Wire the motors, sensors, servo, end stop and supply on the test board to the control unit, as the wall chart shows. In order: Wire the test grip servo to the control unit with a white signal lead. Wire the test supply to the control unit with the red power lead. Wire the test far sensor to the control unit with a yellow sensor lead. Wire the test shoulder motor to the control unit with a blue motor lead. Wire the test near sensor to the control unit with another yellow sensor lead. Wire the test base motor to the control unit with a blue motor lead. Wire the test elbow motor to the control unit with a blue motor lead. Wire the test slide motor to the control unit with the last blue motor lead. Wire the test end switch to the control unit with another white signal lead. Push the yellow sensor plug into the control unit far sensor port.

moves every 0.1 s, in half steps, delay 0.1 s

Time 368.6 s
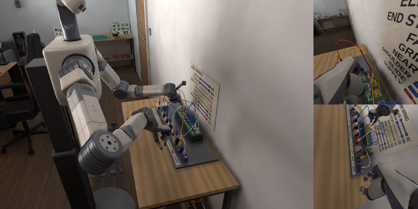C528 R502663450521595476554509583009t515530624i515564626m507544575r490541566l479539559e456596364 L538675577549587506522494403013t515473624i515434626m506457574r490460566l479461560e438636561

L508510507496500499500
R500500500
L501502503
hold
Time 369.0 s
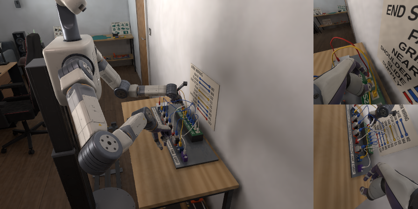C528 R502663450521595476554509583009t515530624i515564626m507544575r490541566l479539559e456595364 L540678579550586504522491403013t515473624i515434626m506457574r490460566l479461560e439635561

hold
hold
L504504499
L510512501
L512520502
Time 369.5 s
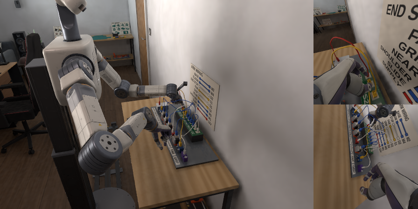C528 R502663450521595476554509583009t515530624i515564626m507544575r490541566l479539559e456596364 L541678579550586504522491403013t515473624i515434626m506457574r490460566l479461560e440635561

L508524500
L503524499
L498522499
L498518499
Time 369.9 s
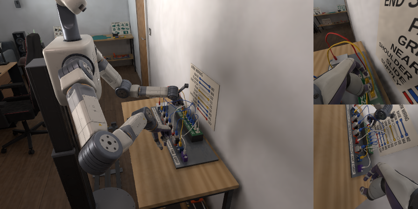C528 R502663450521595476554509583009t515530624i515564626m507544575r490541566l479539559e456596364 L542683579550587504522491403013t515473624i515434626m506457574r490460566l479461560e441634560

L498512499
hold
hold
hold
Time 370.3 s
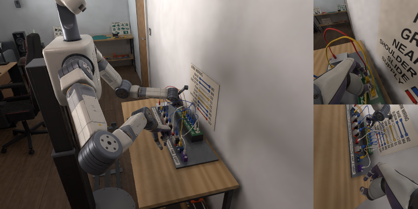C528 R502663450521595476554509583009t515530624i515564626m507544575r490541566l479539559e456596364 L542685579550586504522492403013t515473624i515434626m506457574r490460566l479461560e441634560

L499502502t500495500i500505500
hold
Lt500495500i500506500
Lt500496500i500502500
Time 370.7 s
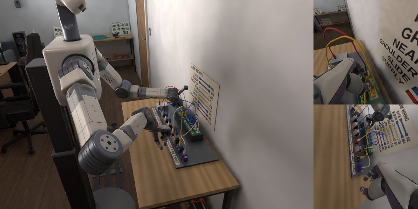C528 R502663450521595476554509583009t515530624i515564626m507544575r490541566l479539559e456596364 L542685579550586504522491403007t515469624i515437626m506457574r490460566l479461560e441634560

Lt500496500
Lt500495500
Lt500495500i500501499
Lt500494498i501509498r500500499l500500499
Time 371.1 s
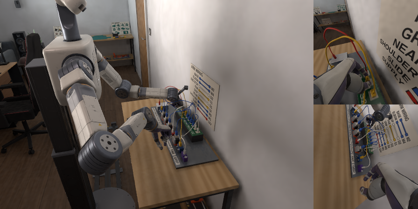C528 R502663450521595476554509583009t515530624i515564626m507544575r490541566l479539559e456596364 L542685579550586504522492403005t515467625i515437626m506457574r490460566l479461560e441634560

Lt502485494i503519494m500500497r500500497l500499498
L501502498504500501500t503476490i505527489l501500497
L503502497506500506500t503472488i505530487m500500497r500500497l501499497
L506502495510500509500t503472488m500500497r500500497
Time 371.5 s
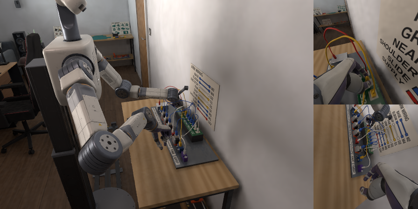C528 R502663450521595476554509583009t515530624i515564626m507544575r490541566l479539559e456596364 L542686579550587505522493403003t515465624i515439626m506457572r490460564l479461557e441634560

L508504494511500512500m500500497r500500497l501500498
L508504494509500511500i504529486m500500497r500500497l500500498
L506506495506500508500m500500497r500500497l500500498
L503506499
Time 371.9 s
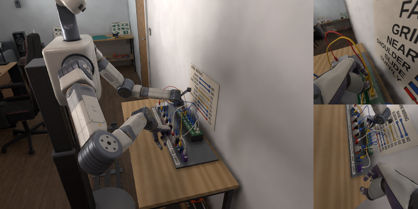C528 R502663450522595476554509583009t515530624i515564626m507544575r490541566l479539559e456596364 L543685578543589511523501403002t515465624i517439626m506456568r490460560l479460554e446632557

Lm500500497r500499497l500499498
hold
hold
L501510498t504470487i505531485m500499498r499499499l500499499
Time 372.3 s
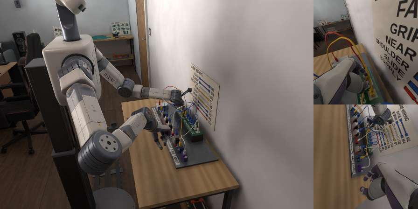C528 R502663450522595476554509583009t515530624i515564626m507544575r490541566l479539559e456596364 L543686578543590512523502403002t515465624i517440626m506456565r490459557l479459552e447631557

L501514498t504470486i505532484
L501518498r500499499l500499499
L499520497r500498499
L499522497
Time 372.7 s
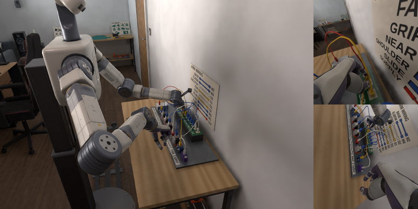C528 R501662450522595476554509583009t515530624i515564626m507544575r490541566l479539559e456596364 L543686578543589512523502403002t515465624i516440626m506455563r490458556l478458551e447631556

L499524497
L501522498
L499522497
hold
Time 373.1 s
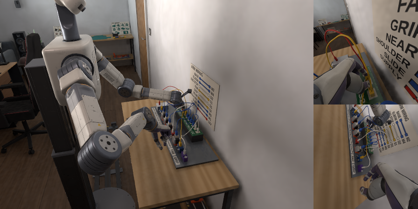C528 R501662450522595476554509583009t515530624i515564626m507544575r490541566l479539559e456596364 L543687578543589512523502403002t515465624i516440626m506455563r490457556l478458551e447631556

hold
hold
L500508500
L500496500
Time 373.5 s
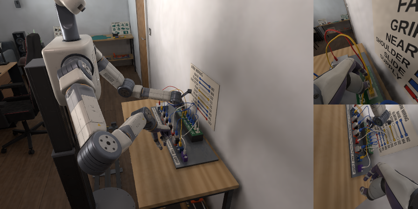C528 R501662450522595476554509583009t515530624i515564626m507544575r490541566l479539559e456596364 L543687578543589512523503403002t515465624i516440626m506455563r490457556l478458551e447631556

L502494501
hold
hold
hold
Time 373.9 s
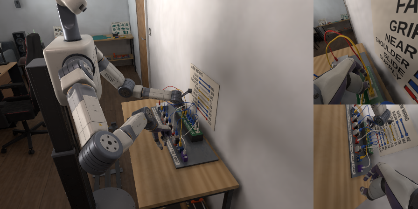C528 R502663450521595475554509583009t515530624i515564626m507544575r490541566l479539559e456596364 L543687578542590512523502403003t514465624i516440626m507455563r490457556l478458551e447631556

hold
hold
L501494498
hold
hold
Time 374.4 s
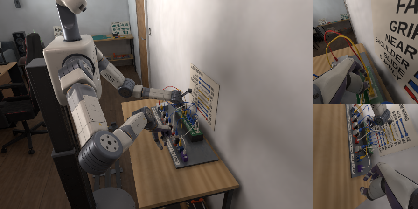C528 R502663450521595475554509583009t515530624i515564626m507544575r490541566l479539559e456596364 L543687578542590512523502403003t514465624i516440626m507455563r490457556l478458551e447631556

L501496498t504470487i506531485
Lt503478491i504524490m500500502r500501502l500501501
L499490497t502494498i501508497m500500504r500501503l501501503
L499482497t501505500i499497499m500501509r500502508l501503506
L498474499t501506500i498495499m500501509r500501505l501502507
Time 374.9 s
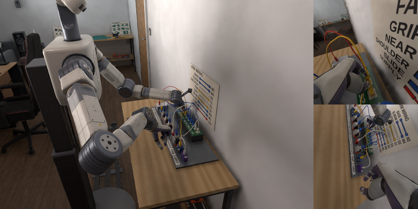C528 R502663450521595475554509583009t515530624i515564626m507544575r490541566l479539559e456596364 L543686578542590512523502403004t514466624i516439626m507456566r490458558l478459553e447631556

L494474500t501506500
L484468497501500496500t501505500r500500502l500500502e478512518
L473456494500500492500t501502500l500500501e462520522
L455444482499502491500t500499500r500500502
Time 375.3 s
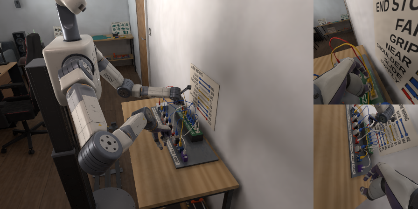C528 R502663450521595476554509583009t515530624i515564626m507544575r490541566l479539559e456596364 L542679577544589512523502403013t515473624i515434625m507457574r490459564l479461559e445632558

L444434472499502491500
L431428466i500501500r500501501
L425426466r500501501
L419428471e453520510
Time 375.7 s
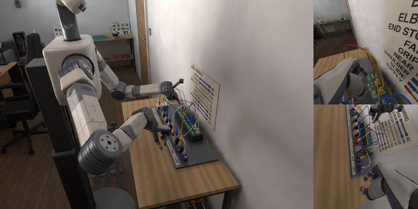C528 R502663450521595476554509583009t515530624i515564626m507544575r490541566l479539559e456595364 L530666572549587511522500402012t515472624i515435625m507457574r490459565l479461559e434638561

L415432476500498500500e452516514
L405444487501498496500e440518519
L396458497500500492500e419520519
L391482512502500488500e389526507
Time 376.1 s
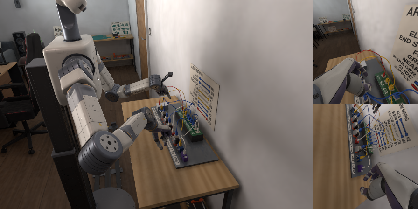C528 R502663450521595476554509583009t515530624i515564626m507544575r490541566l479539559e456595364 L513653568551585511522500402011t515472624i515435625m507457574r490460566l479461559e424642563

L390502524503500482500e363524491
L394524536506498481500e345514492
L404540546505498483500e350494512
L420560557505500485500e366478534
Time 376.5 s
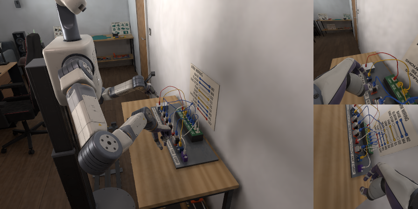C528 R502662450521595476554509583009t515530624i515564626m507544575r490541566l479539559e456595364 L492654573560579513522499402011t515472624i515435625m507457574r490460566l479461559e398646563

L435572561504500487500e384470542
L448572559504500489500e409468537
L459566552503500490500e430470529
L469550539500500494500
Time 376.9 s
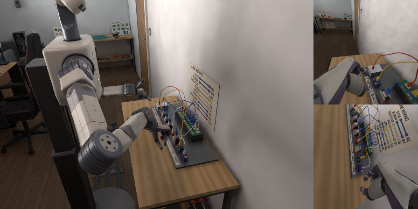C528 R502663450521595476554509583009t515530624i515564626m507544575r490541566l479539559e456595364 L480667584567573515522500402011t515472624i515435625m507457574r490460566l479461559e375641570

L480532525501500496500
L491514510
hold
hold
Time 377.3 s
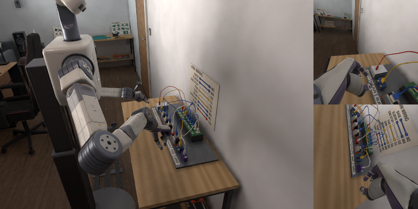C528 R502663450521595476554509583009t515530624i515564626m507544575r490541566l479539559e456595364 L476672589569571515522500402011t515472624i515435625m507457574r490460566l479461559e368637573

hold
hold
L499500502
L499502502
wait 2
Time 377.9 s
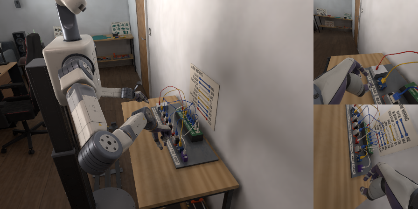C528 R502663450521595476554509583009t515530624i515564626m507544575r490541566l479539559e456596364 L476673589569571515522500402011t515472624i515435625m507457574r490460566l479461559e368637573

hold
hold
hold
hold
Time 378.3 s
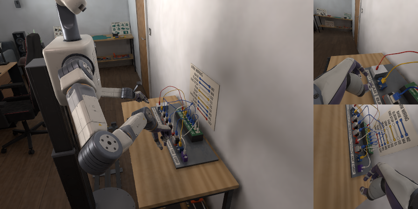C528 R502663450521595476554509583009t515530624i515564626m507544575r490541566l479539559e456596364 L476673589569571515522500402011t515472624i515435625m507457574r490460566l479461559e368637573

hold
hold
hold
hold
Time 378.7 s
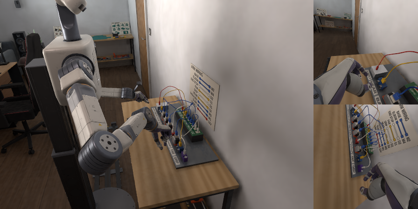C528 R502663450521595476554509583009t515530624i515564626m507544575r490541566l479539559e456596364 L476673589569571515522500402011t515472624i515435625m507457574r490460566l479461559e368637573

done
